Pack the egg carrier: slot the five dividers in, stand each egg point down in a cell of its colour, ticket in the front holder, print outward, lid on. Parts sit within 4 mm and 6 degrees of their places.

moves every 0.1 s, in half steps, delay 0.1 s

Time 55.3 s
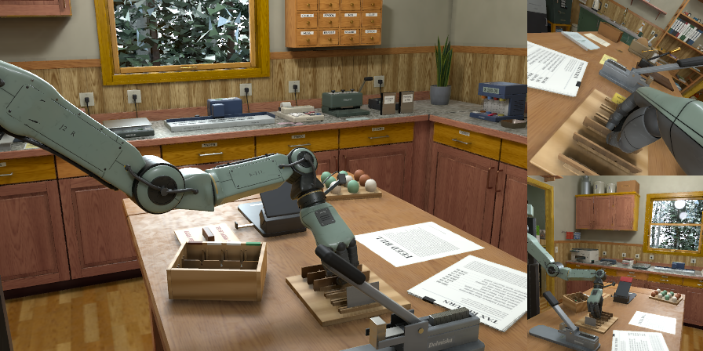C516 R547628510515599507533501406001t519545649i531565650m508565650r487549580e451568489

Ri499496498m499494497
R500494500r500500496
R500470500r500500497
R500442500r500500497
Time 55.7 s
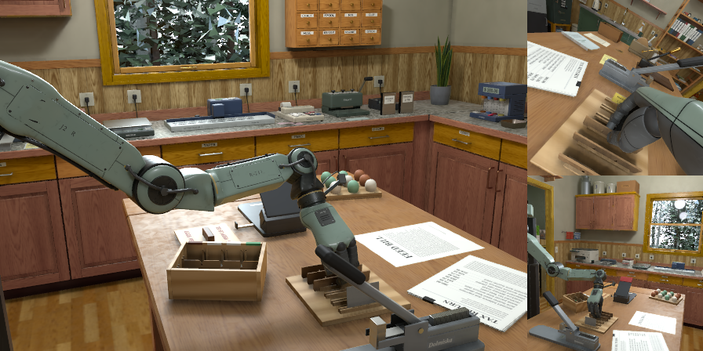C516 R547628511515599507533501406000t519547648i530565649m508565650r487549575e451568489

R497426499500496500500r500501497
R491428501500492500500
R471448503498482501500i500495499r500501497
R450468508498474501500
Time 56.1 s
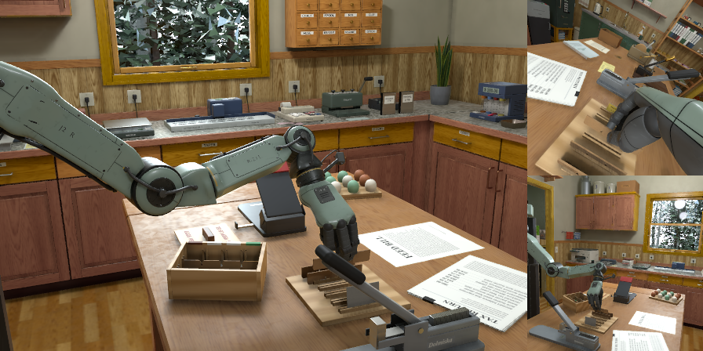C516 R546614511515599507536501407000t519547648i530565649m508564650r487550572e450569488

R435480508500468500500r500501497
R426486509499464498500
R420492511497462499500
R417496510498462501500r500501499
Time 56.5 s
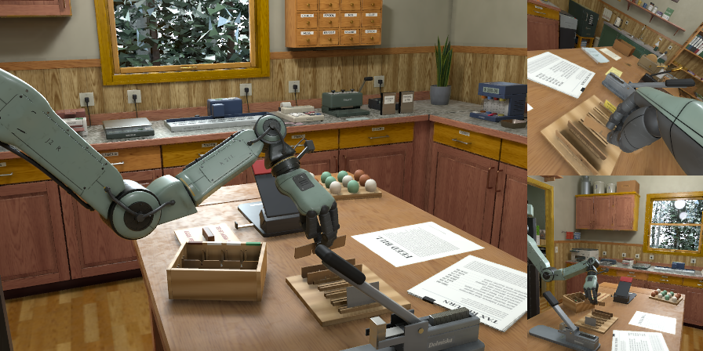C516 R533608513514599510556501417000t519547648i531565650m508564650r487551568e437581484

R419500512498462501500
R419502512497462499500
R419502512500462500500
R419500512500462500500
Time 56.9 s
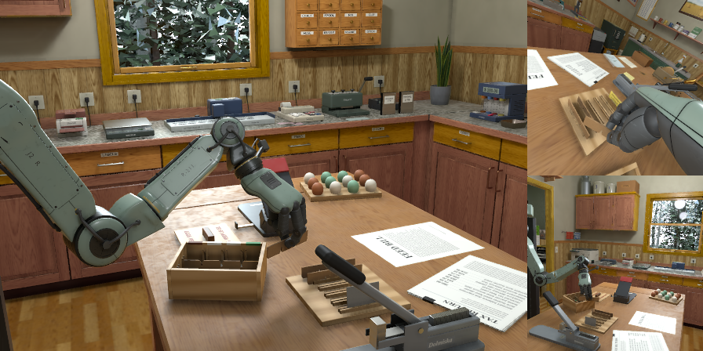C516 R515608515511599512578499437000t519547648i531565650m508564650r487552567e422591477

R419502512500464500500
R420504511500464500500
R420504511500462500500
R419506512500462500500
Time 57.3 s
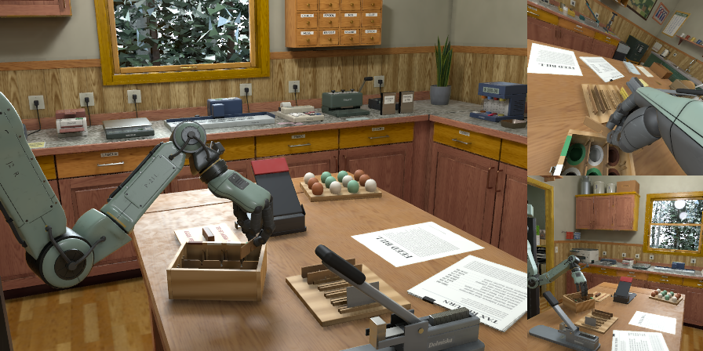C516 R497608518508599514592498461000t519547648i531565650m508564650r487552567e408597468

R426512512500464500500
R435518511500466500500
R456516506500476500500
R479508502
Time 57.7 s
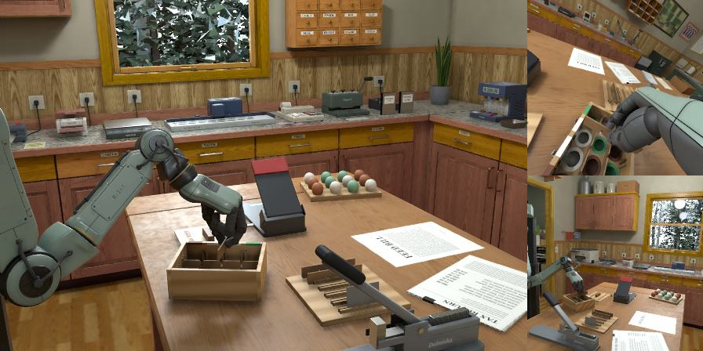C516 R480610520505599515599497488000t519547648i531565650m508564650r487552567e396600458

hold
hold
hold
hold
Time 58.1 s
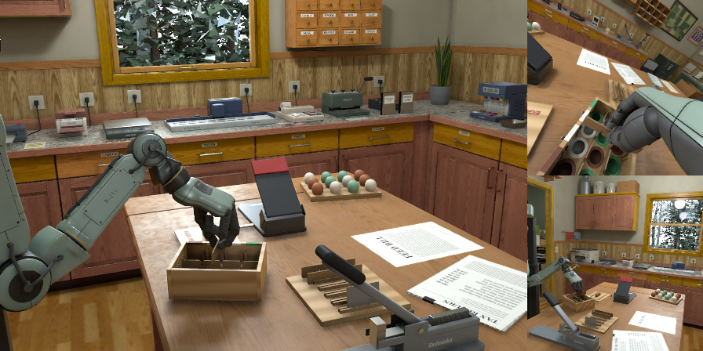C516 R477611521504599515600497492000t519547648i531565650m508564650r487552567e394600456

R499502506498502494500
R500504510499504488500
R497508507505502489500i499495498m500495498
R498510497509500496500
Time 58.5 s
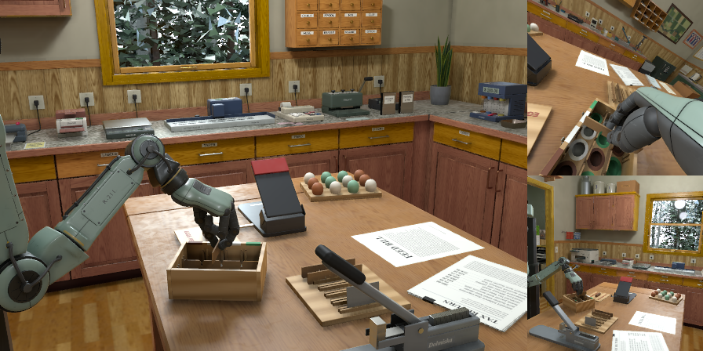C516 R478612522509598515599492491000t519547648i531565650m508564650r487552567e393600455

R499510491509500499500
R500508490
R499506496497500499500
R498504501493500500500
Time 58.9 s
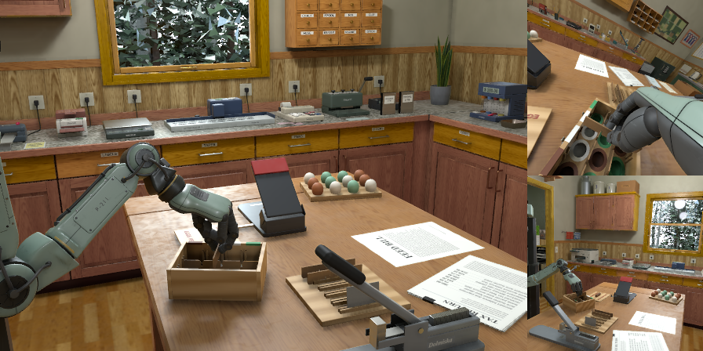C516 R477614521511597520599491490000t519547649i531565650m508565650r487552567e389601451

R499504503491500501500
R501506504491500501500
R501510504493500500500
R501514504494500502500
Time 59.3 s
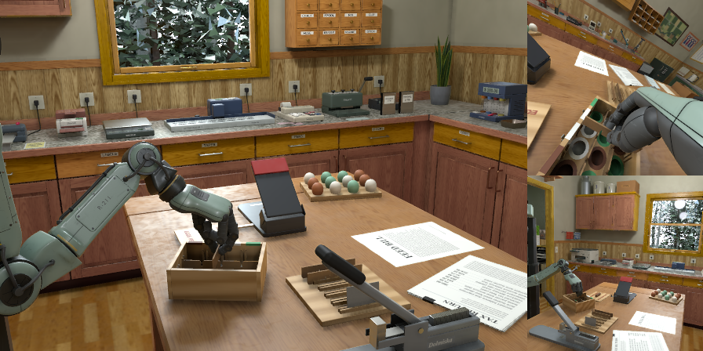C516 R477615521511598514599491491000t519547649i531565650m508565650r487552567e391600453

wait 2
R500500500
hold
R500502500
R500514500497504499500
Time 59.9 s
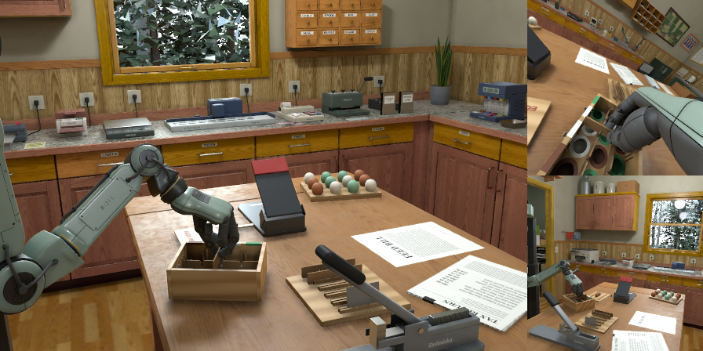C516 R477617522510599511599491491000t519547649i531565650m508565650r487552567e391600454

R500526500494506499500
R500526500
R499522498
R499520498
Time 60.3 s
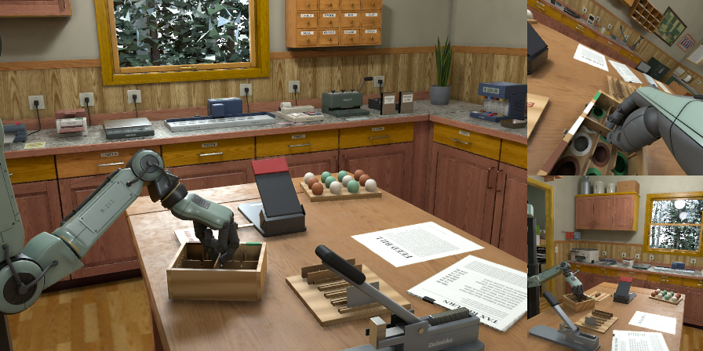C516 R477621522511599509599490488000t519547649i531564649m508565650r487552567e391600454

R500520500
R500520500
R500518500
R500512500
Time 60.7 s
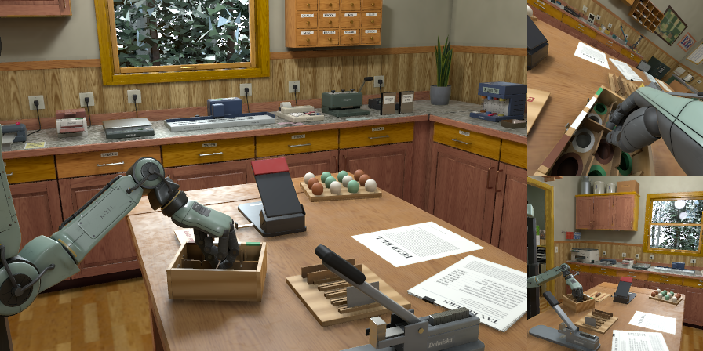C516 R477625521511599509599490488000t519547649i531564649m508565650r487552567e390601452

hold
hold
hold
Rt500505498i499498499m500497499
Rt501500500i500500501m500499500
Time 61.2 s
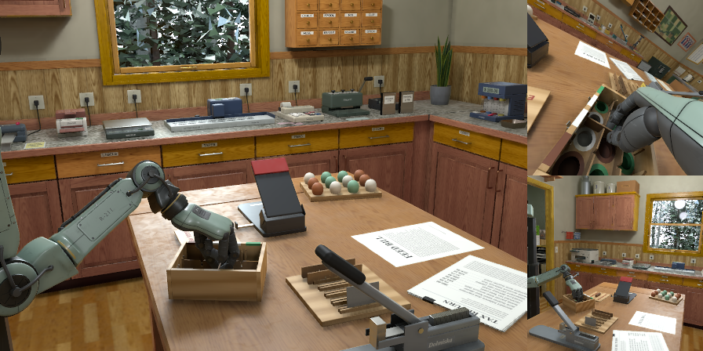C516 R477626521511599509599490489000t519547649i531564649m508565650r487552567e390601452

Rt500499500i500501500m500501500
hold
Rt500499500i500501500m500501500
Rt500499500i500502500m500502500
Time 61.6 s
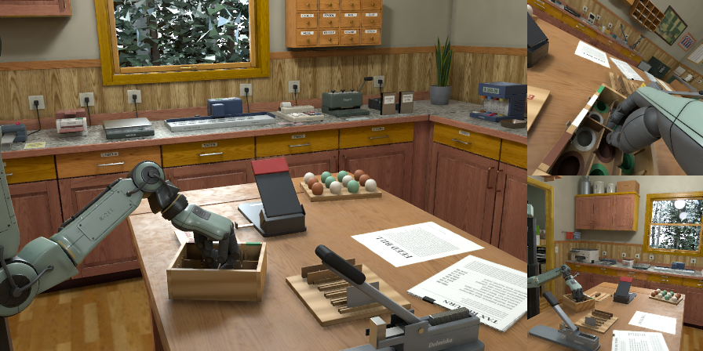C516 R477627521511599509599490488001t519545649i531565650m508566651r487552567e389601452

Rt500495500i500505500m500506500r500500501
Rt500495500i500505500r500498505
Rm500504499r500497508
Rr500497508
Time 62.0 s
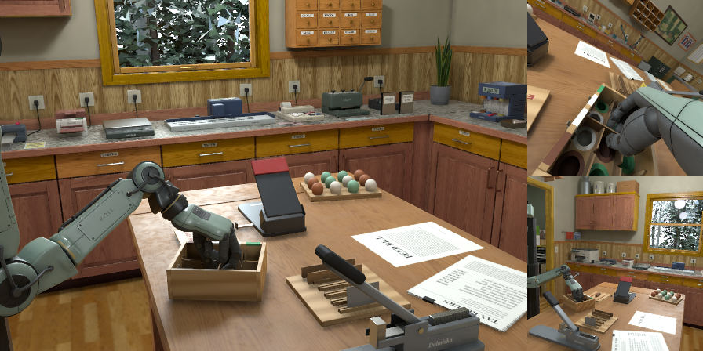C516 R477627521511599509599490488011t519541649i531570650m508572650r487550570e389601452

R500484500i500501500r500499507
R500456500
R506438501500504500500t500501500r500500503
R517436500500512500500t501505499i500498500m500498500r500500501
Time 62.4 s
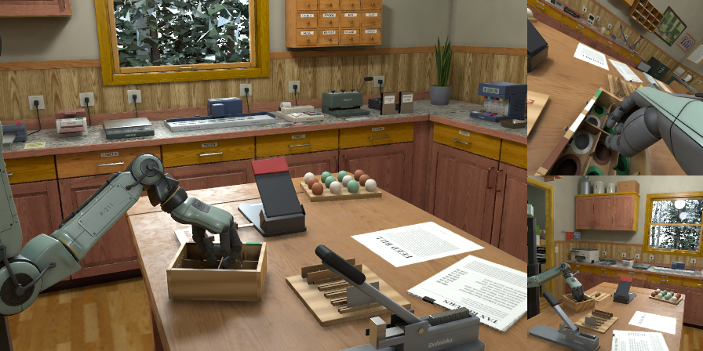C516 R477621521511599509599490488013t519540649i531572650m508572649r487548579e390601453

R536448500501520502500t500502500i500499500m500499500r500500501
R558466499501528502500t500502500
R573482496502534503500t500505499i499498499m500498499r500500499
R578490497502536503500t500501500i500499500m499500500r500501500
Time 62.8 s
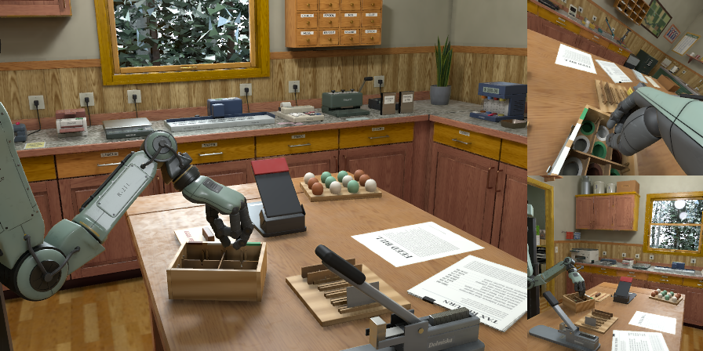C516 R487611521511599508595492471009t519543649i531570650m508571649r487548580e399599463

R578494497501536502500t500499500m500499500r500500501
R575496497501536502500m500500501r500500501
R575498497503534501500
R575498497502534499500
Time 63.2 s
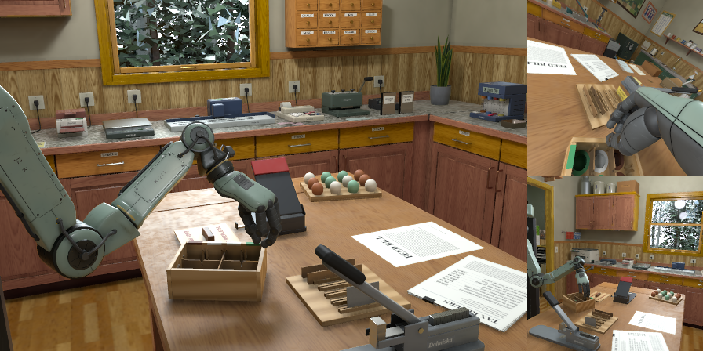C516 R504610520511599507584495446007t519543648i531570650m508570650r487548580e413594474

R577500496502536499500
R577500498504536499500
R577502498504534499500
R575504497502534499500
